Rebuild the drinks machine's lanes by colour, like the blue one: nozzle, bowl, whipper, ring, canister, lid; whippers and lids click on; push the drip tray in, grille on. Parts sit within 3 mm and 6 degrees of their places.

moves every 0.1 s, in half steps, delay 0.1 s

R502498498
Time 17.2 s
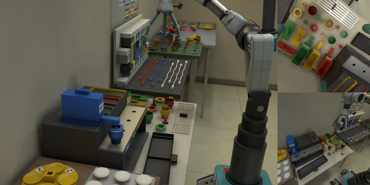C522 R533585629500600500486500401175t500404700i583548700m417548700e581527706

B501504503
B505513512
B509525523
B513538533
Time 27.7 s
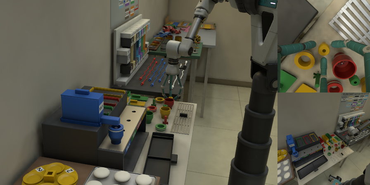C522 R553674668500600500498500400038t500474700i522512699m478513699e604529695

Rt500512500i490494500m510494500
Rt500503499i496498499m504497499
R504498497500500500500t500509497i488494496m511493496
Rt500515494i480489491m520489491
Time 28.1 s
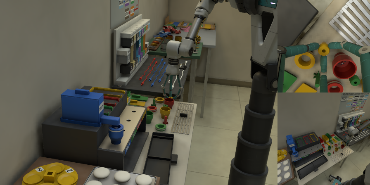C522 R553674668500600501498501400023t500482699i516509699m484509699e604529695

Rt500519493i477487490m524487490
hold
R502484498t500517494i478486490
R502462498500498500500t500516495
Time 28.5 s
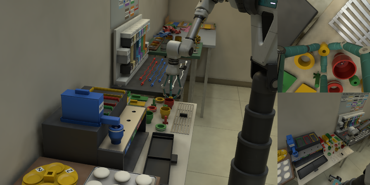C522 R553674668500600500498500400019t500485698i514509699m486509699e604529695

R495434487500496500500e538482509
R486410470500494500500e544480506
R475402444500492500500e531488504
R464408421500492500500
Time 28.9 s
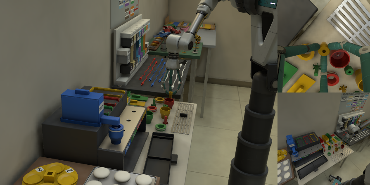C522 R551664666500600500501500400019t500485698i514508699m486508699e609527696

R455424403500492500500
R448440390500490500500
R445450384500490500500
R442456381500490500500
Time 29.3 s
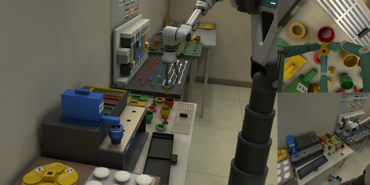C522 R542651648499600500507500400019t500485698i514508699m486508699e604528695

R442460379500490500500
R444462378500490500500
R442462379500490500500
R444462378500492500500
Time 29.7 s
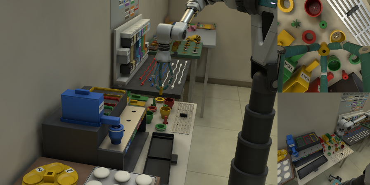C522 R532644628500600500512500401019t500485698i514508699m486508699e587534690

R444460378500492500500
R444460378500492500500e396516445
R444460378500490500500e394508437
R442460379500490500500
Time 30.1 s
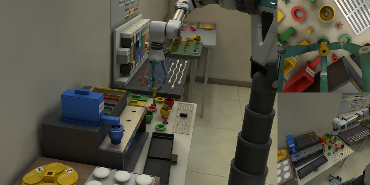C522 R524639611500600500516500401019t500485698i514508699m486508699e574537684

R444460380500490500500
R444460380498490500500
R444464378498490500500
R444468378498490500500
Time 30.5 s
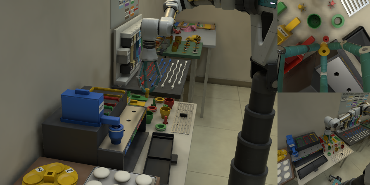C522 R514633591500600500522500402019t500485698i514508699m486508699e556538671

R444482380500492502500e418502402
R448506388500492502500
R458526408500492502500
R474544440
